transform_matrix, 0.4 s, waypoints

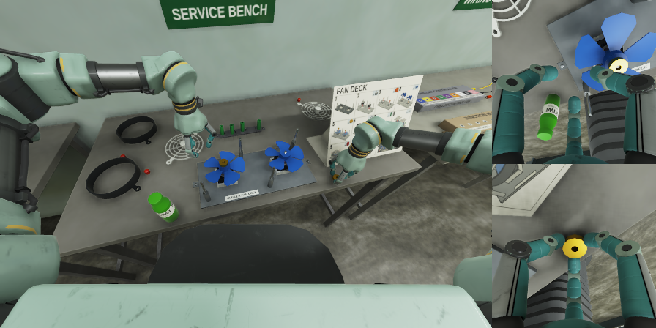R 480 -379 19, 0 0 -100, -87 -49 0, 30, tips 0 -22 147, 20 11 147, -20 12 147. L 499 163 175, 0 0 -100, 36 -93 0, 48, tips 0 32 146, 28 -16 146, -28 -16 147. Base. Head 0 52. Camera 103 -1 586, 62 0 -79, 0 -100 0
right matrix: 0.494 -0.870 -0.004 0.480 -0.870 -0.494 0.004 -0.379 -0.005 0.001 -1.000 0.019; gripper: 0.030; thumb: 0.000 -0.022 0.147; index: 0.020 0.011 0.147; middle: -0.020 0.012 0.147
left matrix: 0.932 0.363 0.000 0.499 0.363 -0.932 0.002 0.163 0.001 -0.002 -1.000 0.175; gripper: 0.048; thumb: 0.000 0.032 0.146; index: 0.028 -0.016 0.146; middle: -0.028 -0.016 0.147
base: 0.000 0.000 0.000
head: 0.001 0.902

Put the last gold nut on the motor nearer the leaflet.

right matrix: 0.494 -0.870 -0.002 0.479 -0.870 -0.494 0.003 -0.379 -0.004 0.000 -1.000 0.015; gripper: 0.012; thumb: 0.000 -0.009 0.141; index: 0.002 0.001 0.138; middle: -0.003 0.001 0.138
left matrix: 0.932 0.363 0.001 0.499 0.363 -0.932 0.002 0.163 0.001 -0.001 -1.000 0.175; thumb: 0.000 0.031 0.146; index: 0.027 -0.016 0.146
